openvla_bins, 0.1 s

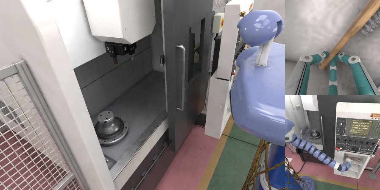R 847 -83 1907, -70 -3 71, 34 86 37, 6, tips 0 -19 146, 7 5 142, -3 4 145. Camera 2113, -11 -83 -55

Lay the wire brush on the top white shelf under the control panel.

129 129 129 128 128 128 0 129 118 134 134 132 132 119 134 137
